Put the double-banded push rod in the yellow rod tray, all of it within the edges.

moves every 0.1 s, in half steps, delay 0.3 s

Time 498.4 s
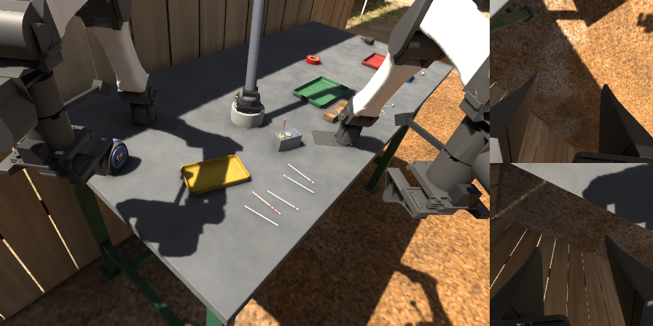C540 R437595349501600499600499496075 L585596345499600499600501498075

hold
R505500502497498499500
R515498505494494496500
R530496516491488493500
R550492528485482489500
R573490544481474484500
R593490558477468479500
R608490567473464476500
R618490572472464472500
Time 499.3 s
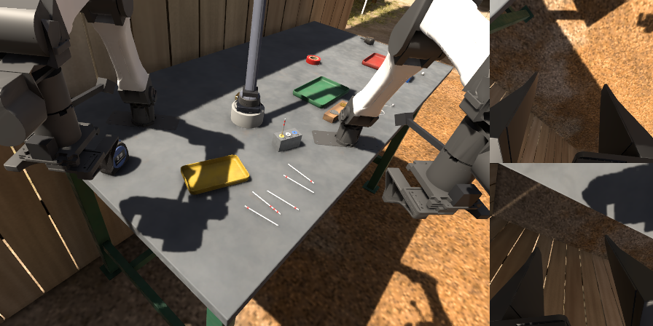C540 R441595353503600497600497501075 L585596345499600499600501498075

R623492574471462470500
R624492576471462470500
R623492574471462470500
R623492572471464470500
R619494569471464470500
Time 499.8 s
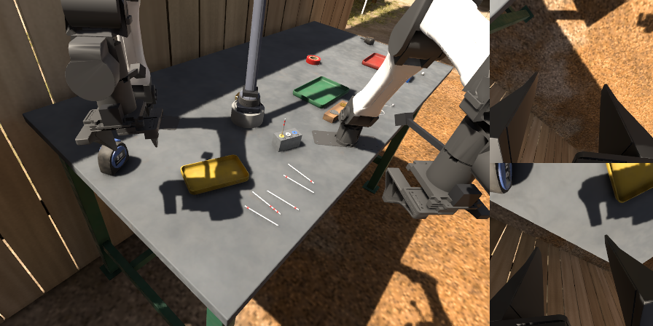C540 R458593367515598487597488523075 L585596345499600499600501498075

R616494566471466470500
R613496563471468470500
R611496560471468470500
R610496556471468470500
R607494553471468470500
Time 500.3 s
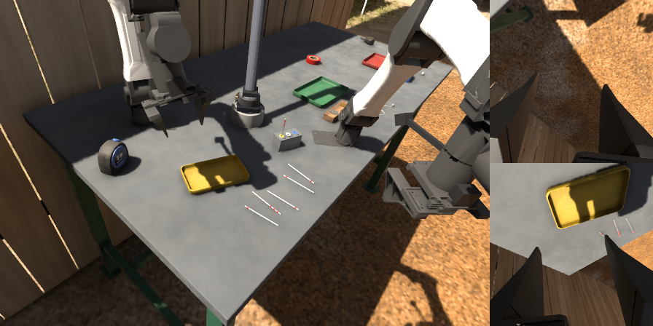C540 R479593384534592479584480550075 L585596345499600499600501498075

R602494548469468471500
R599494545469466469500
R596494542469466469500
R594494538468464467500
R592494537468464467500
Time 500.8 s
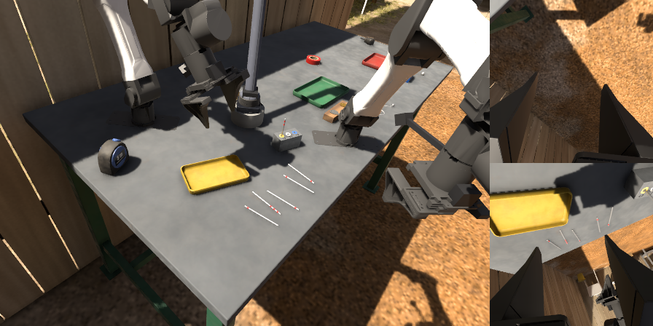C540 R499594399555581479563478575075 L585596345499600499600501498075

R589496536470462467500
R583496532470460467500
R579496527470458467500
R573494521470458467500
R567492519469456465500
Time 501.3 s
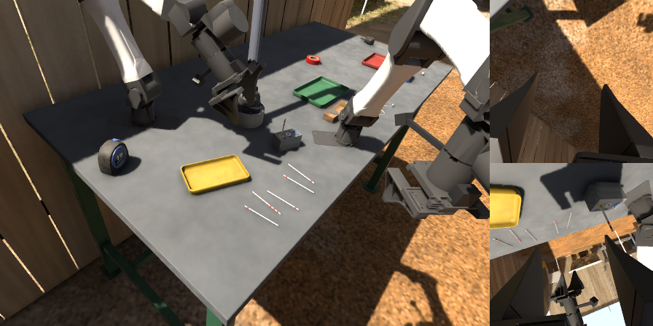C540 R512596409569571482542481589075 L585596345499600499600501498075

R558488512470458467500
R548488507472462468500
R540486504476468473500
R531486503481474478500
hold
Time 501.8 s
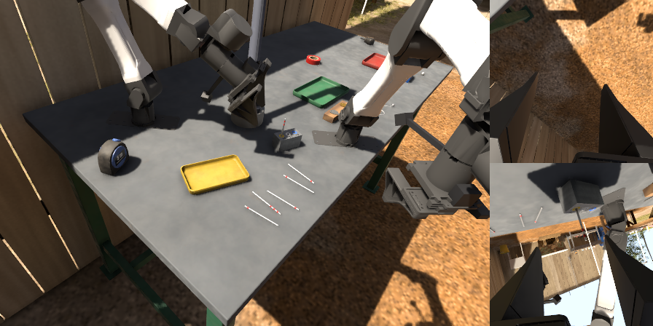C540 R522599414581558491518490598075 L585596345499600499600501498075

R517486500490486487500
hold
hold
R507496502497496497483
R513500499497500497500
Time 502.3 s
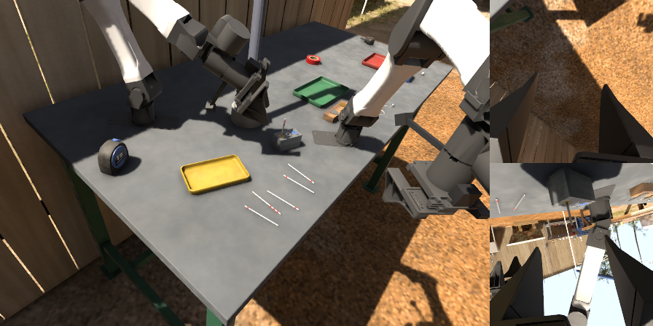C540 R526598414588548497504499600075 L585596345499600499600501498075

R520506496497502499500
R536514493495502498500
R550520491492502495500
R563520491489502494500
R567516491
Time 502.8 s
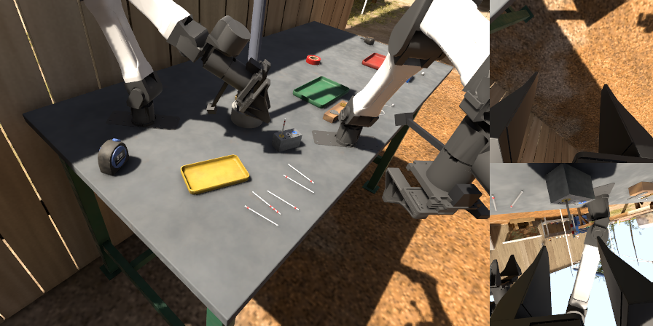C540 R527599414588548498503500600058 L585596345499600499600501498075

R562504489
R551498489494504490500
R537494490
hold
hold
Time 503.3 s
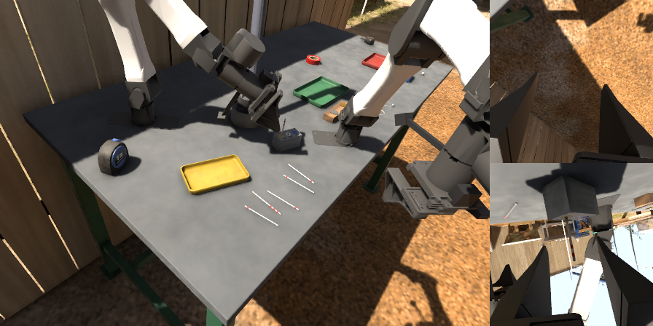C540 R535605414587549497502502600058 L585596345499600499600501498075

R509490496
R507492497500502496460
R508494499501502497460
R508496499501502497460
R509498501499502498466
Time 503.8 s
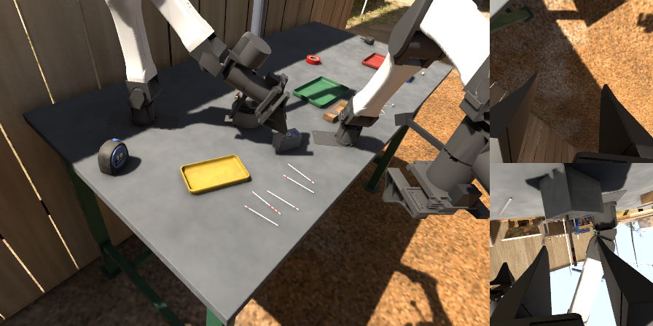C540 R539605414588547495503504600058 L585596345499600499600501498075

R506496500
R499490498500502500500
R496480500501502502500
R494460500
R494446500501500504500
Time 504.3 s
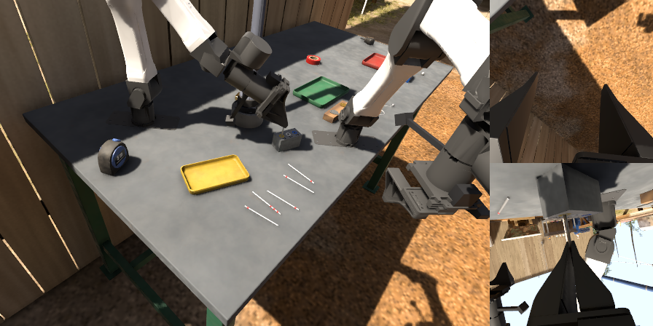C540 R540605414588547495503504600003 L585596345499600499600501498075

R490442497500498511500
R485446495496494519500
R476466492493488533500
R459496488490484547500
R444520483491480559500
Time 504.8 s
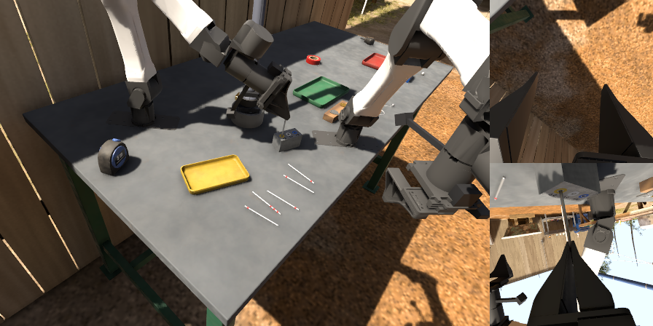C540 R540596413588546495504504600003 L585596345499600499600501498075

R433534481489478566500
R421538475488478569500
R413536470486478568500
R407536465486478568500
R404534462486478568500
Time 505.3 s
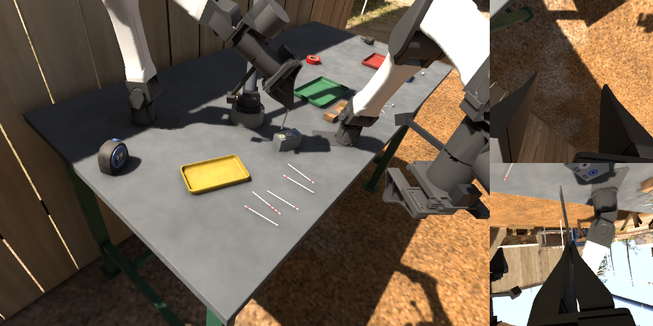C540 R538590408578562497496510599003 L585596345499600499600501498075

R405534460486478568500
R403532456487476565500
R403532456487476565500
R403530454486476563500
R407530455486476563500
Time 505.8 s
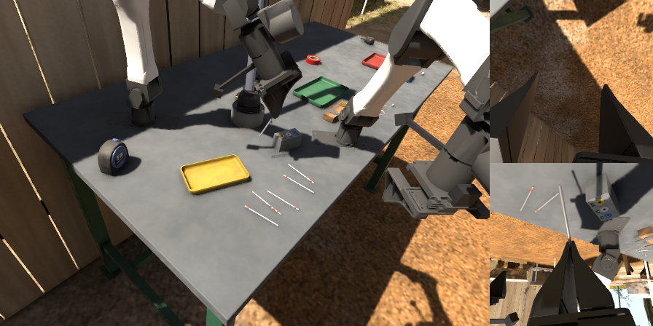C540 R528593402556583497483515598003 L585596345499600499600501498075

R409530454485476562500
R416530455485476562500
R421528456485476560500
R428528459485476560500
R435528461482476559500
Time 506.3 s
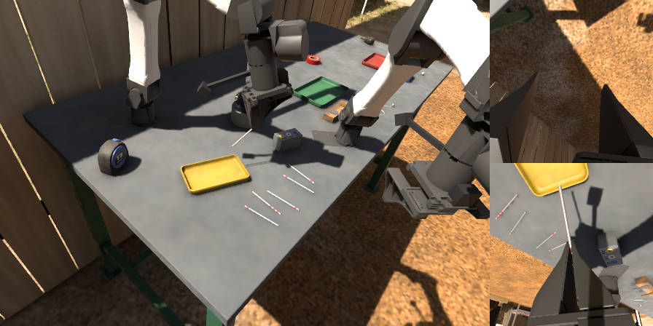C540 R514599393523597495466513593003 L585596345499600499600501498075

R443530464484476558500
R451530468483476556500
R463526471483478550500
R472522477484480543500
R480514482487486533500
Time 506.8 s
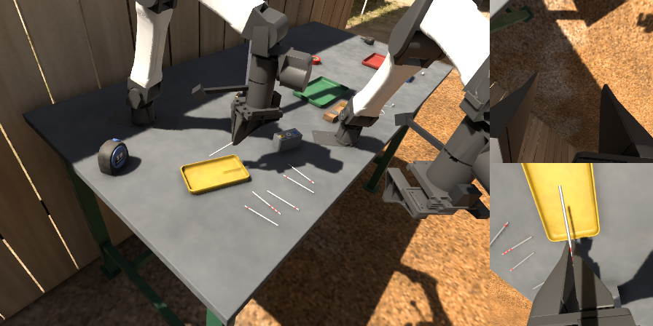C540 R504606387491599489452505588003 L585596345499600499600501498075

R486508486488490524500
R492502490491494516500
hold
hold
hold
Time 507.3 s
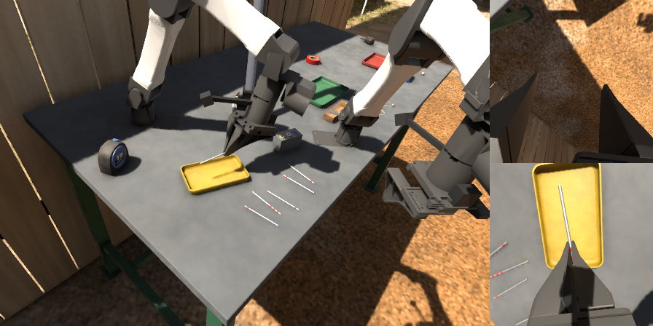C540 R500610384472594482444500583003 L585596345499600499600501498075

R498508494498500501500
R499522492
R498538488499498498500
R498552488
R501554487
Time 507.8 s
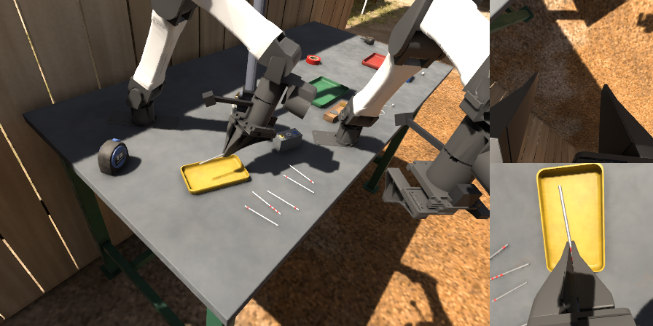C540 R499610384469593480443499582003 L585596345499600499600501498075

R504552488
R508544488
R509534490497498497500
hold
hold
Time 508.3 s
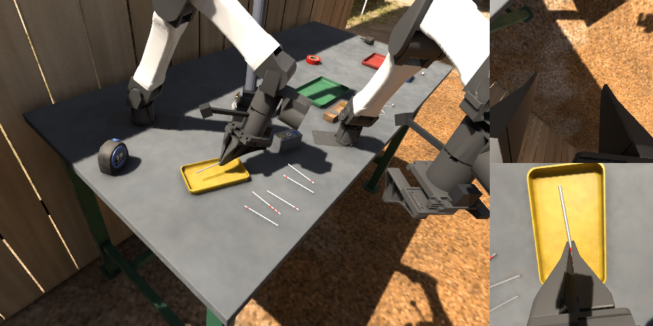C540 R497618383468593480444498582003 L585596345499600499600501498075

R504506494
hold
R500502496498498501523
hold
hold
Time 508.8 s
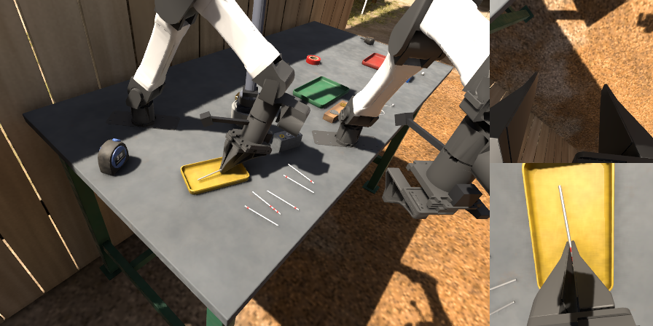C540 R498622382470593480443500582003 L585596345499600499600501498075

hold
R499500496
R497488499
R496470500499498503500
R496446501503500501500
R499424503507500497500
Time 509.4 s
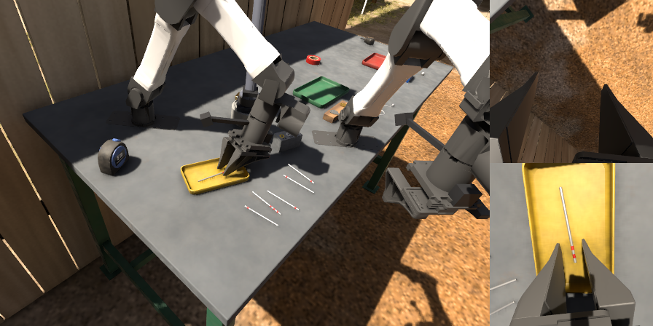C540 R498622382470593480443500582026 L585596345499600499600501498075

R499406509515500488500
R499396513522498481500
R497398520527498476500
R499408524527496476500
R499430526524494484500
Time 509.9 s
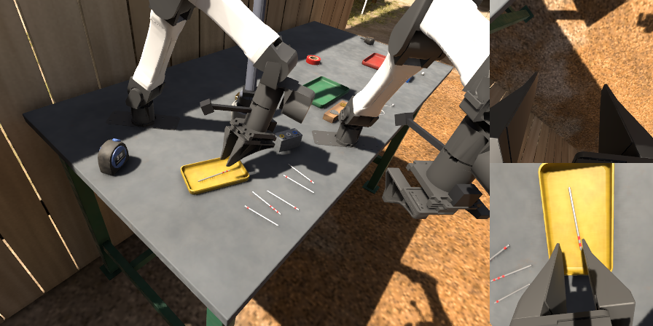C540 R500609381477595481444503583026 L585596345499600499600501498075

R499450526520494490500
R498472522
hold
hold
hold
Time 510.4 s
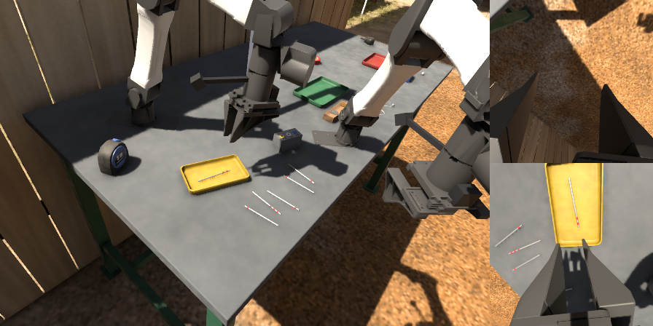C540 R501596383489599490443502582026 L585596345499600499600501498075

hold
hold
hold
hold
hold
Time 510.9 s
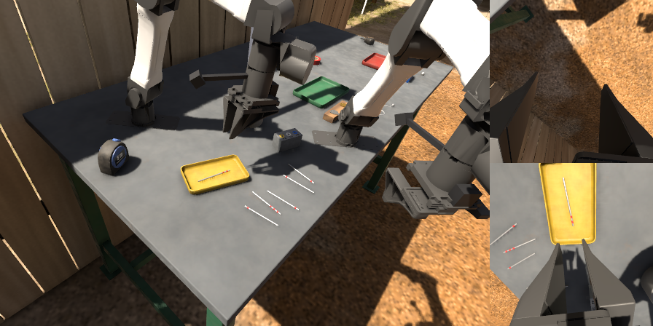C540 R501596385488599493443499582026 L585596345499600499600501498075

hold
hold
hold
hold
hold
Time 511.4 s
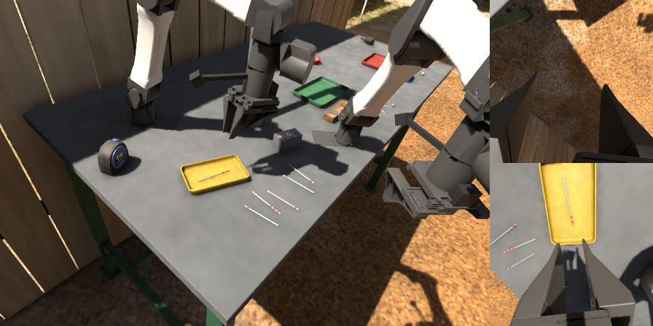C540 R501596385488599493443499582026 L585596345499600499600501498075

done
